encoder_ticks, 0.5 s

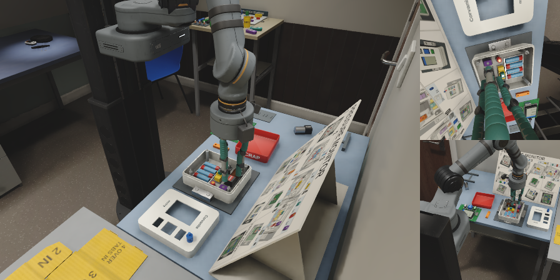R joints -10 47 58 93 -9 33 15, 537 -220 63, 0 0 -100, -87 -50 0, 33. Torso joints 868. Base. Camera 796 -723 588, -43 68 -60, 85 53 -1
1938,2582,2711,3107,1946,2426,2217,33,868,0,0,2048

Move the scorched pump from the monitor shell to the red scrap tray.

1939,2581,2728,3099,1949,2414,2220,33,868,0,0,2048
